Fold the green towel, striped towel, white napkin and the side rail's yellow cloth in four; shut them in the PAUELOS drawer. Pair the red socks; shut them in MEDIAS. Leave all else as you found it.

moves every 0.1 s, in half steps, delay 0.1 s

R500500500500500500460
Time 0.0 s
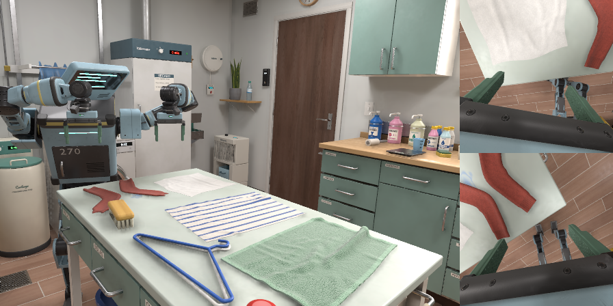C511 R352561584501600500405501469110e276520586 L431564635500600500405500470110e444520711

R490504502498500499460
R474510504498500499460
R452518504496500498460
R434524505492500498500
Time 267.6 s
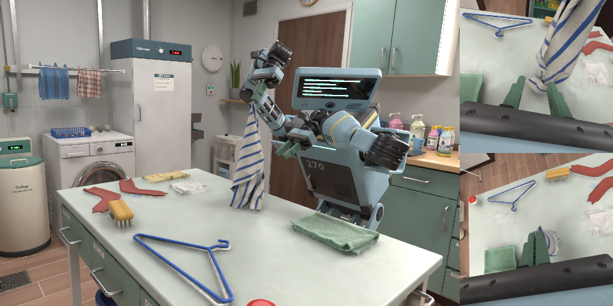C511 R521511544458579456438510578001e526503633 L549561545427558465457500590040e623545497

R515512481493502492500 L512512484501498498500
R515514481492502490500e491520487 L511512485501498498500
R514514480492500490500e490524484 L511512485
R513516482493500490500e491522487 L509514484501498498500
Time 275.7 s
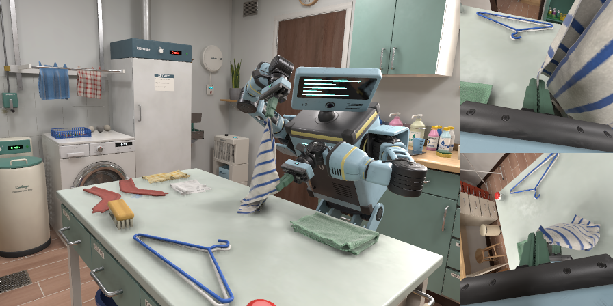C511 R532523528477577441449542575001e523513626 L542584520426550455448501586002e637563492

R488480516504498506500 L514464484490514484500
R486480520506498507500 L514462484488514483500
R485480522506498505500 L512460484486514483500
R487478523505500504500 L510456487487514481500
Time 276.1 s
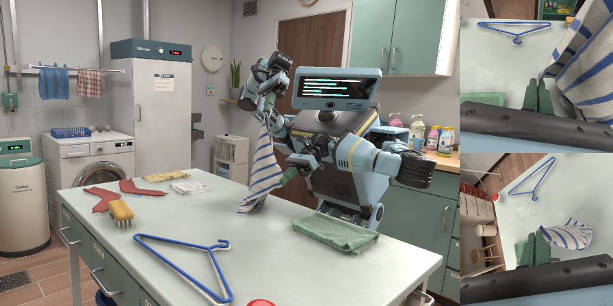C511 R529518532474578444446537576001e523510628 L545575516428555458458514590002e643554490

R485480524505500504500 L509454491489514482500
R485482524505498504500 L507452494488516483500e508458502
R483482523506498505500 L506452496488516483500
R485484524506500505500 L505456498489514482500
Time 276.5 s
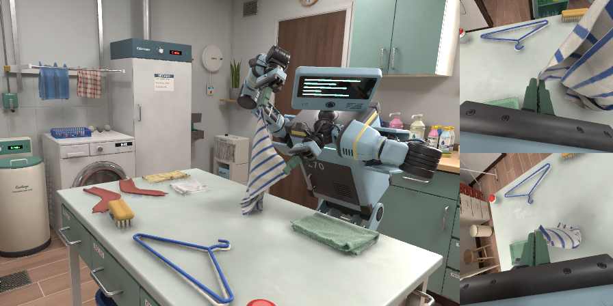C511 R526514537472579446444532576002e523508631 L547565514431560461472528592002e645546490

R487486523506500505500 L504460500489514482500
R485488524505498504500 L504458502486514483500
R484488526505498504500 L504454502486514483500
R484486526504500506500 L503454503488514483500
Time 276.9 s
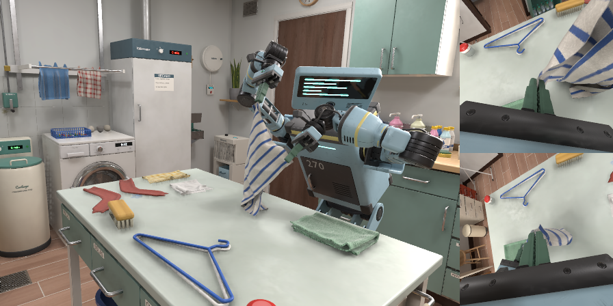C511 R523511542470581449443527577002e523506633 L548557514434565462484537591002e644540492

R484486526506500507500 L503454503488516483500
R483488527506498505500 L504452502488516483500e494462513
R483490527505498504500 L504452502488514483500
R483490527505498504500 L504452502487514481500
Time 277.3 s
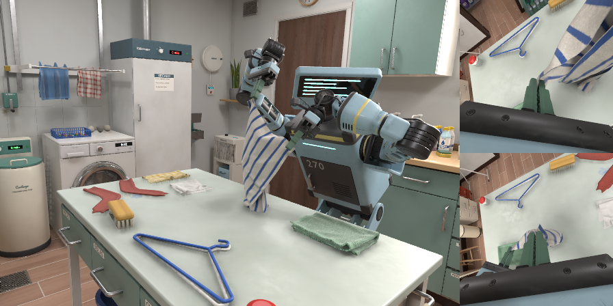C511 R520508547467581452441522578002e522505636 L548547515438570463500547588002e642533494

R483490527506498505500 L503452503487514481500
R484492526506500505500 L501452503488514483500
R484494526506500505500 L502454501488514483500
R485496524505498504500 L501454503488514483500
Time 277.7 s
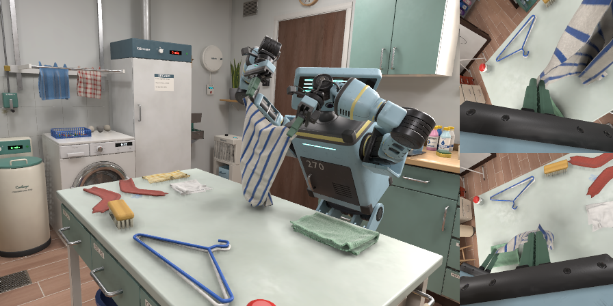C511 R516506554464582455439516578002e521504640 L549535515444574463518554582002e638524498

R482496525505498504500 L499452506488516483500
R482496525506500507500 L496452509486516483500
R483496523506500507500 L493452510486514483500e479460530
R485496522506498505500 L491452514488514483500
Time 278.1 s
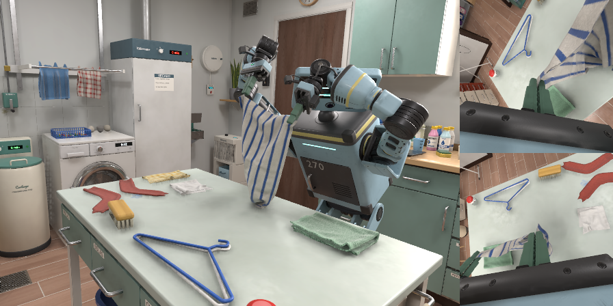C511 R512505559461582458438510578002e520504644 L548525516450578462534559573002e633516504

R485496524505498504500 L491452516488514483500
R483498523505498504500 L490452517488514483500
R483498523506500505500 L488452516488514483500
R485498522506500505500 L487452518488514483500
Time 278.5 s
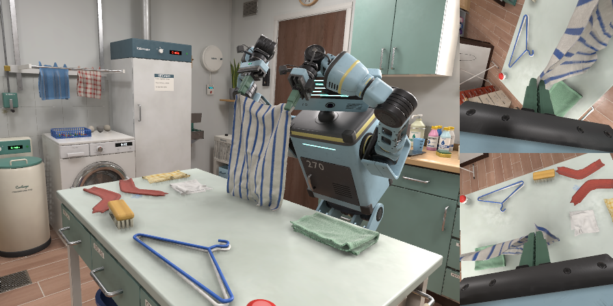C511 R508505564459582461437505577002e518504647 L546515520456580460549559564002e627509512

R486498520505498504500 L487454518488514483500
R486500516505498504500 L488462516489512486500
R490500513503500503500 L490472513491508491500
L496486505495504496500
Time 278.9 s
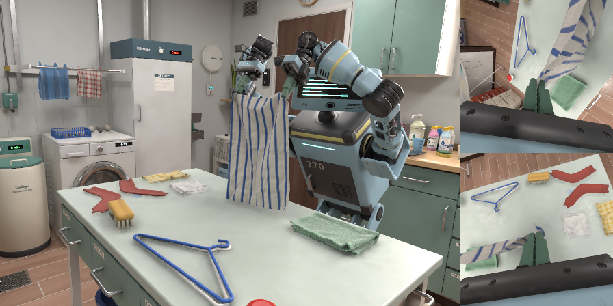C511 R505505568456582463436500577001e517504649 L543506523461581457562558554002e622503520

hold
hold
hold
hold
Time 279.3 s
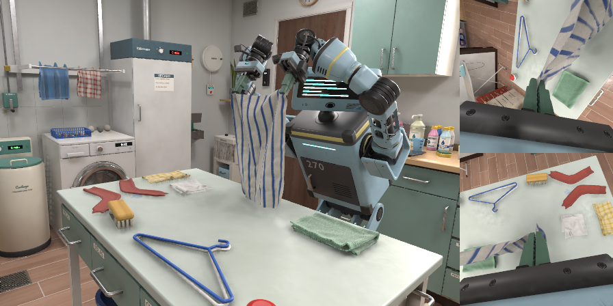C511 R505504569456582463436500577001e517504649 L543504524461581456563558552002e621503521

hold
hold
hold
hold
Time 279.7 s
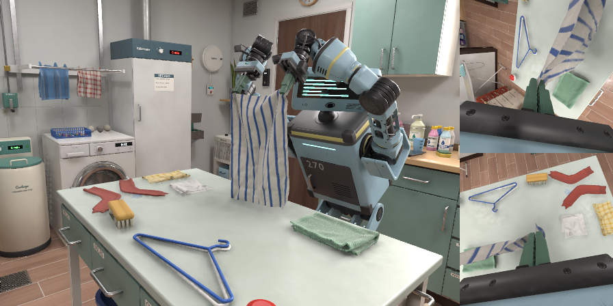C511 R505504569456582463436500577001e517504649 L543505524461581456563558552002e621503521

hold
hold
hold
hold
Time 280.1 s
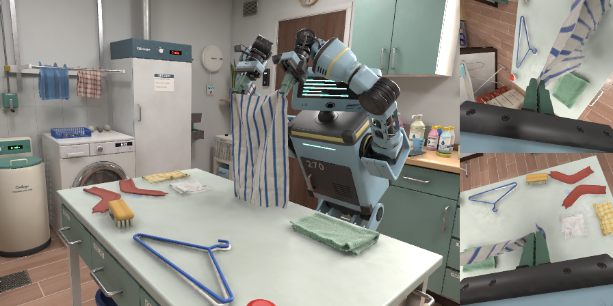C511 R505504569456582463436500577001e517504649 L543505524461581456563558552002e622503521

hold
hold
hold
hold
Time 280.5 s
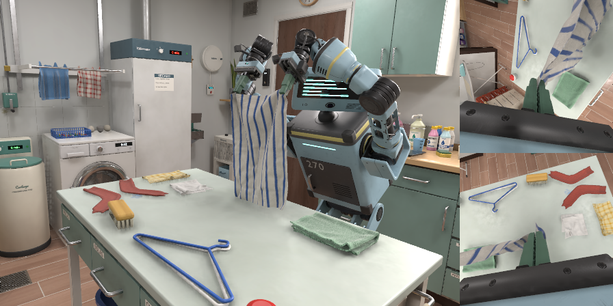C511 R505504569456582463436500577001e517504649 L543505524461581456563558552002e622503521

hold
hold
hold
hold
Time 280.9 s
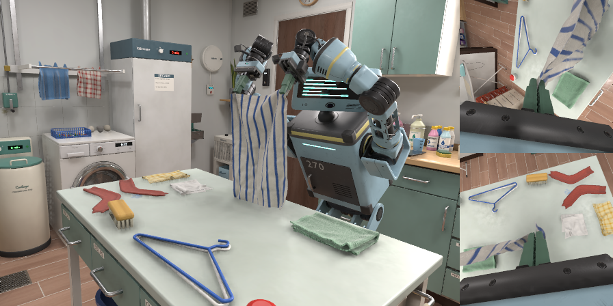C511 R505504569456582463436500577001e517504649 L543505524461581456563558552002e622503521

hold
hold
hold
hold
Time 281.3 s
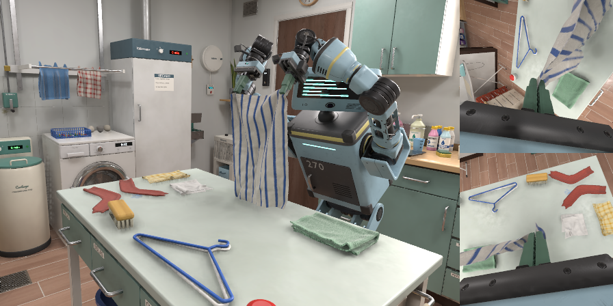C511 R505504569456582463436500577001e517504649 L543505524461581456563558552002e622503521

hold
hold
hold
hold
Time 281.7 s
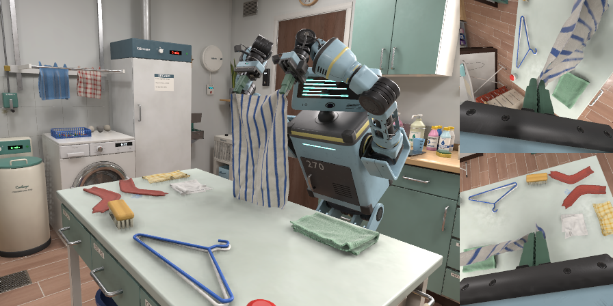C511 R505504569456582463436500577001e517504649 L543505524461581456563558552002e622503521

hold
hold
hold
hold
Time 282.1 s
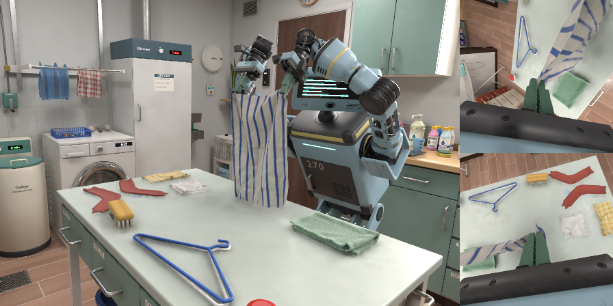C511 R505504569456582463436500577001e517504649 L543505524461581456563558552002e622503521

hold
hold
hold
hold
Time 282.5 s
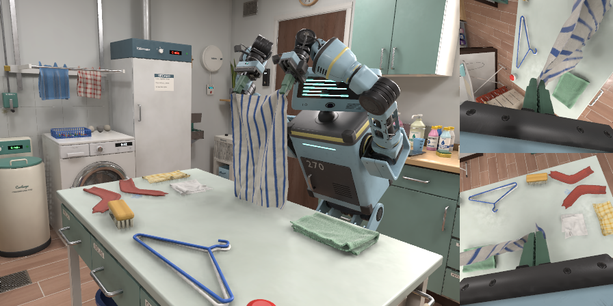C511 R505504569456582463436500577001e517504649 L543505524461581456563558552002e622503521

hold
hold
hold
hold
R505498504 L505500504501500498500
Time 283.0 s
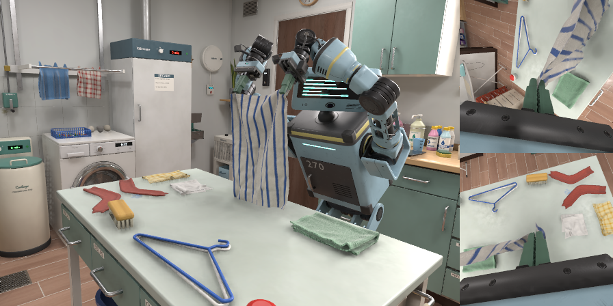C511 R505504569456582463436500577001e517504649 L543505524461581456563558552002e622503521

R512494512503500499500 L513502510502500496500
R519490520504500495500 L521502516501500494500
R527488523505500494500 L528502521502498492500e510490502
R530490525505500494500 L529504522502498490500e509490504
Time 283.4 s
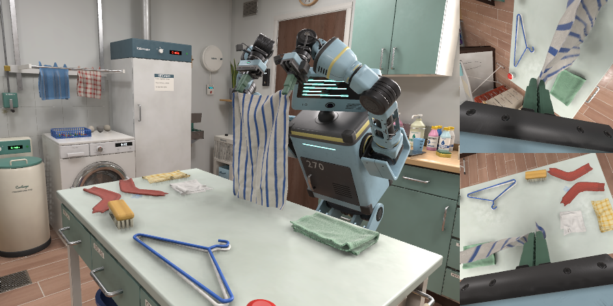C511 R509503572458584466436500577001e518503650 L547505527465583457564555553002e623502521

R531492528505500494500 L531506523502498490500e507492503
R528496526504500495500 L531508523503498493500e511492501
R529498524503500497500 L531508523503498495500e518490499
R529502524 L529510522e519492498
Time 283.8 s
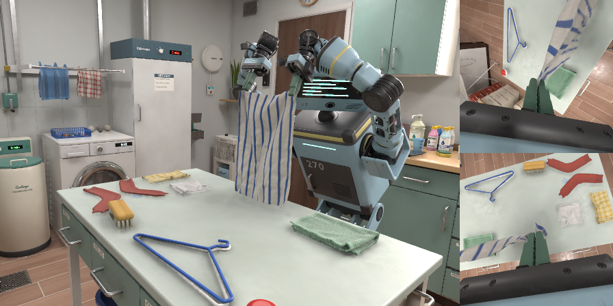C511 R515502577461586468436500577001e519501652 L553506531469585458566551555002e624501521

R527506523501500498500 L526512521e518496495
R519514515 L519520515499500497500e510500492
R506522505 L507528508e502506490
R495528497 L495534497497498497500e498510490
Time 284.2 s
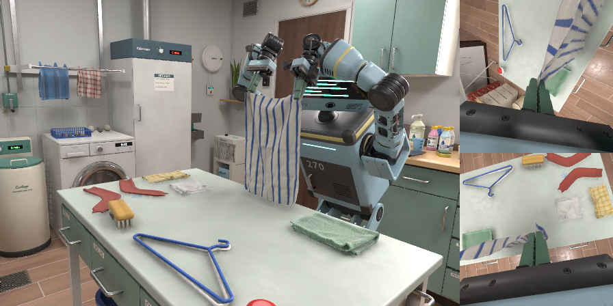C511 R520504581461586468436500577001e518501655 L558510535471586457567550555002e628500520

R487532490 L487534490
R484532486 L484530488499498497500
R483532485501500498500 L484530486
R483530485 L483530485500500496500
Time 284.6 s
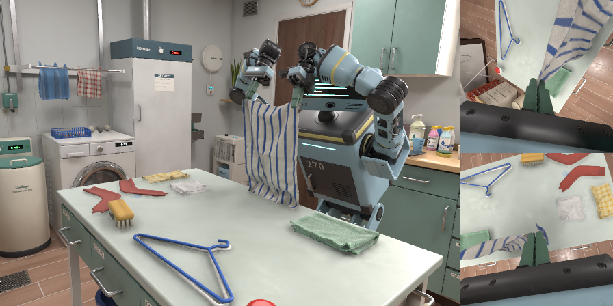C511 R517510579461587468436500577001e515505655 L555517533473586456567549556002e627502518

R481528485503500497500 L479528484
R479526484 L477526483500500496500
R478526481 L478524481
R478524481501500498500 L478524481501500498500
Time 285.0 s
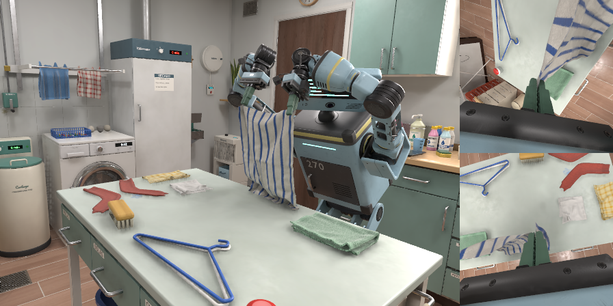C511 R512517575463588470436500577001e513509653 L550524529476587456568547556002e623506516

R477524483 L480524482501500498500
R478524481501500498500 L478524481
R478524481e496508494 L477526483501500498500
R478524481501498498500 L477524483
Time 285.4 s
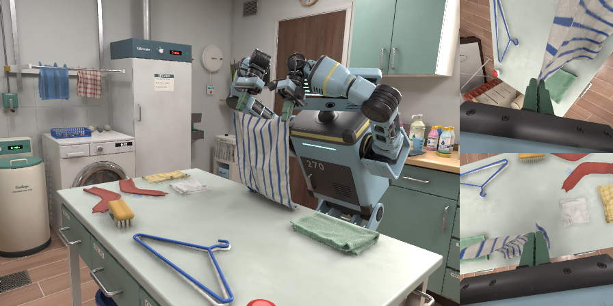C511 R507523571464589471436500577001e511512651 L545529525477587457569546556002e620509515

R477524483 L477524483501500498500
R478526481503500499500 L477524483501500498500
R476524480 L478524481499498497500e488508503
R478524481501500498500 L479524479499498497500e488506503
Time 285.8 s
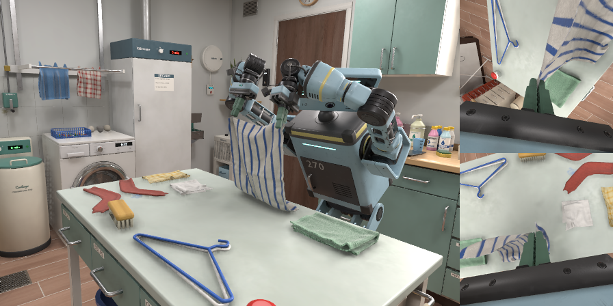C511 R502528567465589472436499577001e510514649 L540534521479588457569545557002e617512515

R479524484 L478524481501500498500
R477524483 L477526483
R476526480 L477526483501500498500
R478524481 L478524481
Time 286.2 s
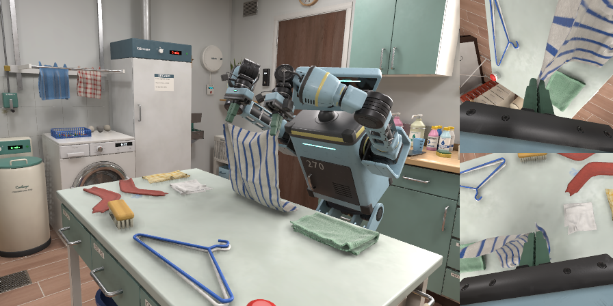C511 R497533563466590472436500577001e509517647 L535540517480588457569544557002e615515515

R478524481 L478524481
R478524481501500498500 L477524483
R478526481 L477524483
R478526481 L478526481
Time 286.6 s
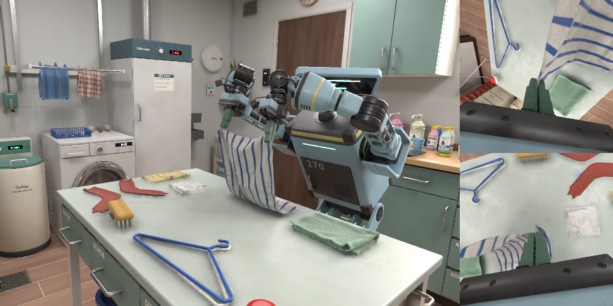C511 R493538559467590472436500577001e508519644 L531544514480588457569544558002e612518515

R477524483 L478526481501502498500
R477524483 L479524484
R478524481 L479524484
R478524481 L477524483
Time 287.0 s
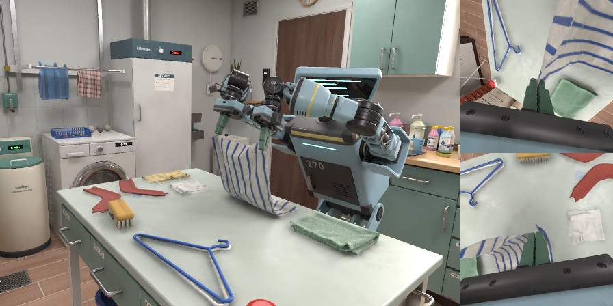C511 R488544555467590472436500577001e508523641 L526551509481588457570543557002e608522516

R480524482 L478524481
R478524481 L478524481
R478524481 L478524481e485508509
R477526483 L477524483
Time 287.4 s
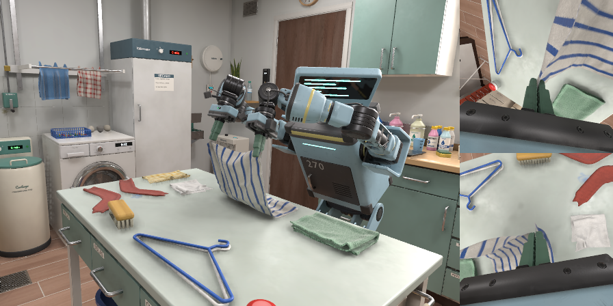C511 R483550551467590472436500577001e508526637 L521556505481588457570543557002e605525517

R479524484 L479522484
R483518485 L483520485503500499500
R488512488501500498500 L487514490
R494506495 L494506495500500500500
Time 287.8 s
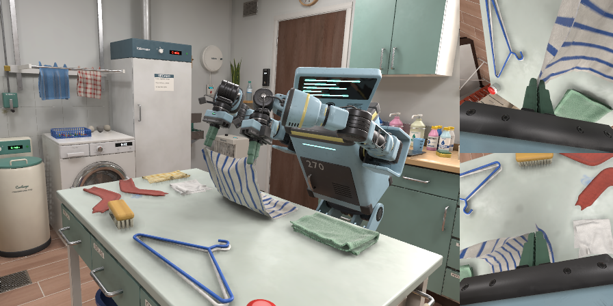C511 R479554548467591473436500577001e509529634 L517560502481589458570542558002e602527519

R498502499
hold
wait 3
L500500500
R497500497499500502500 L497502497
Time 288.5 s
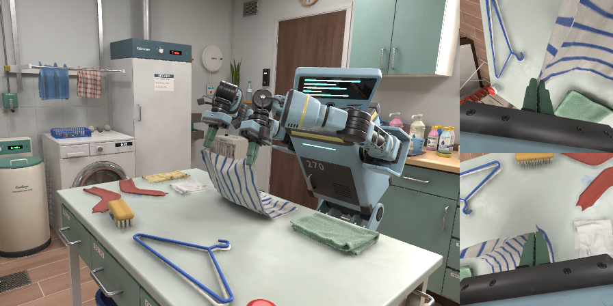C511 R479554547468591473436500577001e509529634 L517560502481589458570542558002e602528519

R493502492 L492502494
R485504489499500502500 L485504489499500502500
R483506485498500504500 L483506485498502504500
R481506485498500504500 L481506485498502504500
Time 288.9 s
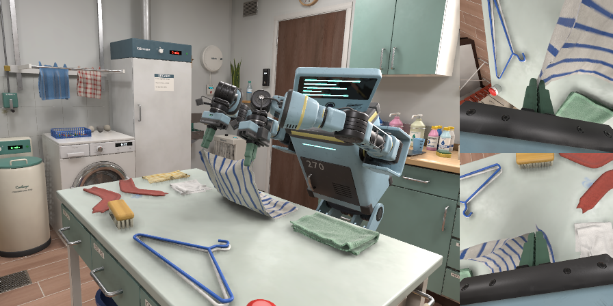C511 R476555545466590472436500577001e510529632 L514561499480588458570543557002e600529520

R482504483498500504500 L482504483498500504500
R481504485498500504500 L481504485497500505500
R483506485497500503500 L481504485
R481506485497500503500 L481504485498502504500
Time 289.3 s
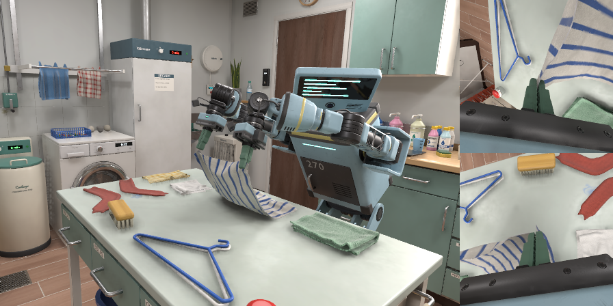C511 R472556542464589471436500577001e511530628 L510562496477587456568546557002e598531522

R481504485498500504500 L483506485500502504500
R486504487498500504500 L486504487
R491502491498500504500 L489502491499500502500
R494500495 L493500497
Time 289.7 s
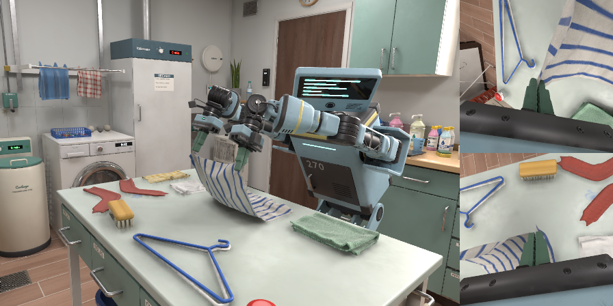C511 R469557539462587470436499577001e513531625 L507563493475586456568548556002e595532524

hold
hold
hold
hold
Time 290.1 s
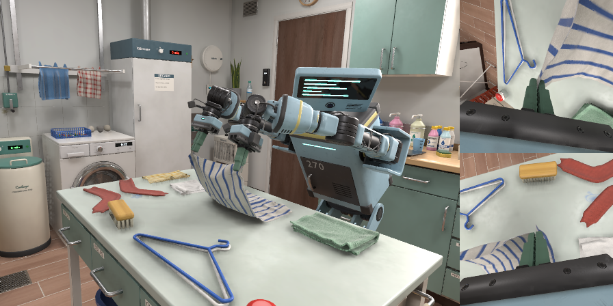C511 R468557539462587469436499577001e513531625 L506563493475586456567548556002e595532525

L500500500
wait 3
R498498499 L498498499
R496498498 L495496496499500502500
R495496496497500501500 L492492494
R494492493 L490490493499502502500
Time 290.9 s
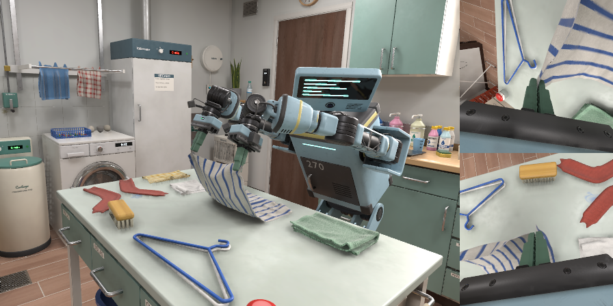C511 R468557538462587469436499577001e513531624 L506563492474586456567549556002e594532526

R492492494499500502500 L490488493497502503500
R492492494499500502500 L491490491497500503500
R493492492498500504500 L491490491
R493492492 L490490493499500502500
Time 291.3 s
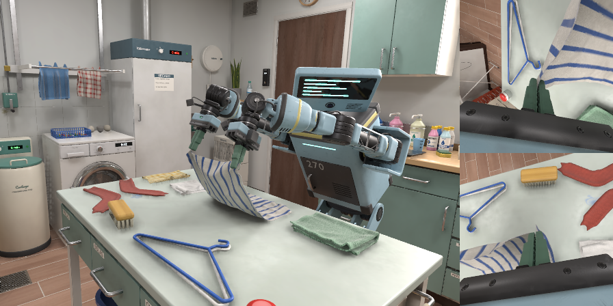C511 R466555537461586468436500577001e515531622 L504561490473585455566551555002e592532529

R490492493497500501500 L490488493498500504500
R492492494497500501500 L491488491497500503500
R494494493 L492492494
R495496496499500502500 L494494495
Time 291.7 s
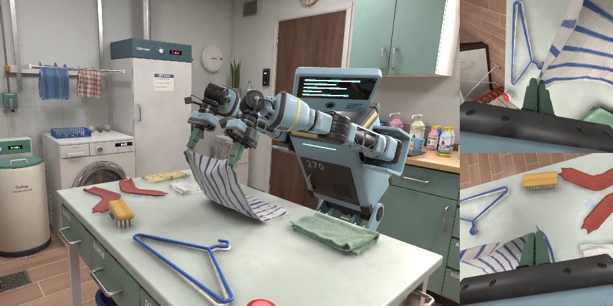C511 R465553536460585467436500577001e516530621 L502559489471584454565552554002e590532533

L497496497499500502500
hold
L501500498
hold
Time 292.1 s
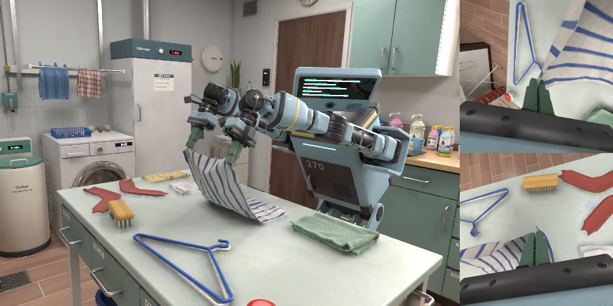C511 R464553535459585466436500577001e517530620 L501558488470583453565554554002e589532535

hold
hold
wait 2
R505500504 L505500504
R511502509 L513502510
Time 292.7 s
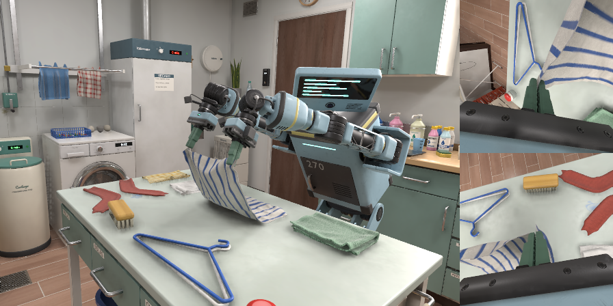C511 R464553535459585466436500577001e517530620 L501558488470583453565553554002e589532534

R519502515 L524502515
R528502520 L528504520e542484447
R529504522 L531506523
R529506522501500498500 L531508523
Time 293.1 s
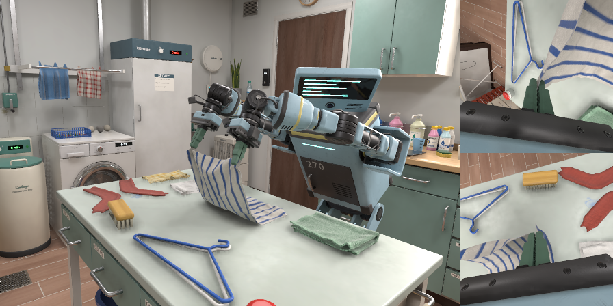C511 R468553538459585466436500577001e513530626 L505558491470583453565554554002e596530524

R528508521 L529508522
R529508522 L529510522
R529508524 L529510522501500498500
R529508524 L529512522
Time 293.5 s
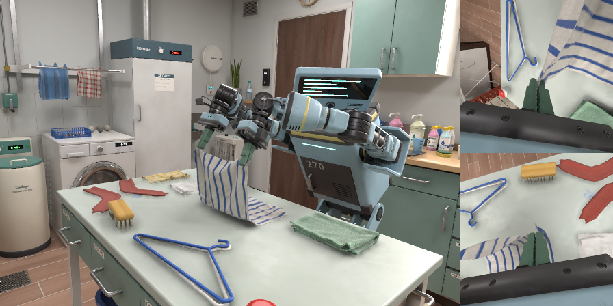C511 R474555543460585466436500577001e508530633 L512560496470583453565554554002e603529517

R529508522503500499500 L529512522
R529510522 L530514521
R528512521 L528514520500502500500
R528516521 L526516521499502502500
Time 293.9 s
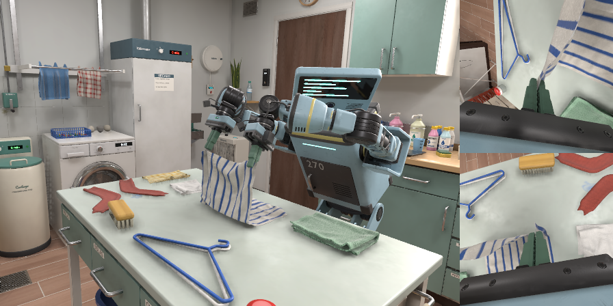C511 R482557548460585467436500577001e505530641 L519563502471583453565553554002e610529511

R528518521500500500500 L524518520e523498484
R527520519 L523520517499500502500
R524522520 L523520517499500502500
R524522520499500502500 L523522517499500502500
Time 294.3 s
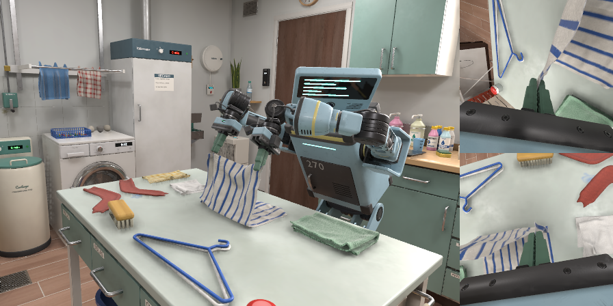C511 R487560552459585467436500577001e503531644 L524566506469583453565555553002e613529508

R524522520 L521522516499500502500
R525524518 L521522516
R523524517e494502522 L522522515499500502500
R523524517 L521522516
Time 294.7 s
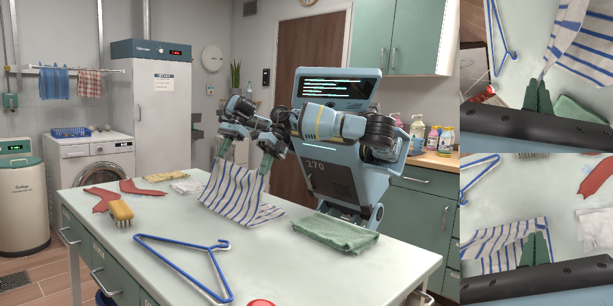C511 R492565557458584466436500577001e502533649 L529571509468582452564556553002e616530505

R522524519500500500500 L521524516499502502500
R522526519 L519524515
R521526516 L517524515499500502500
R521526516499500502500 L518524513498500504500e509500495
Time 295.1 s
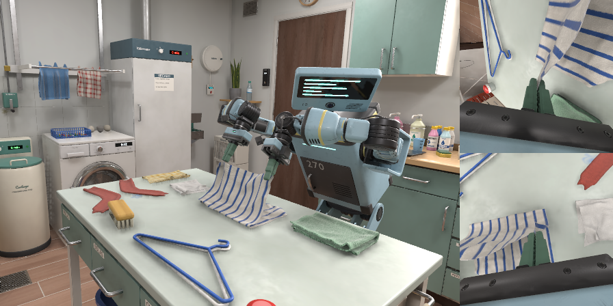C511 R498571561458584466436500577001e500535653 L534576513466581452563557552002e619533503

R521528516 L520524514e509500495
R521528516 L519522515498502504500
R521530516 L517524515
R518530517497500501500 L516526512499500502500
